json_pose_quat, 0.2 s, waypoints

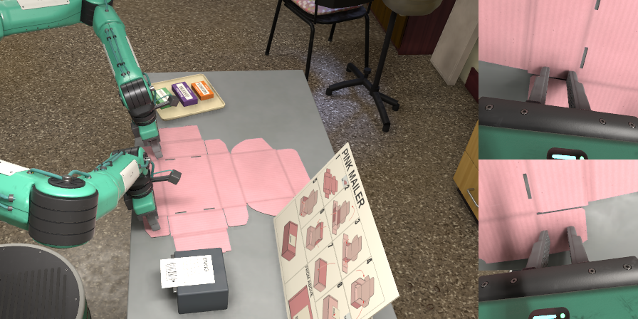R 536 -187 817, 22 1 -97, 4 -100 0, 26. L 569 88 817, 23 1 -97, 3 -100 0, 26. Base. Camera 513 -1128 1847, 18 73 -66, 98 -20 5
{"right": {"position": [0.536, -0.187, 0.817], "rotation": [0.002, -0.993, -0.020, -0.112], "gripper": 0.026}, "left": {"position": [0.569, 0.088, 0.817], "rotation": [0.002, -0.993, -0.017, -0.116], "gripper": 0.026}, "base": [0.000, 0.000, 0.000]}

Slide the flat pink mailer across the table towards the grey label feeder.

{"right": {"position": [0.526, -0.187, 0.811], "rotation": [0.003, -0.994, -0.017, -0.105]}, "left": {"position": [0.561, 0.090, 0.811], "rotation": [0.001, -0.994, -0.016, -0.110]}, "base": [0.000, 0.000, 0.001]}
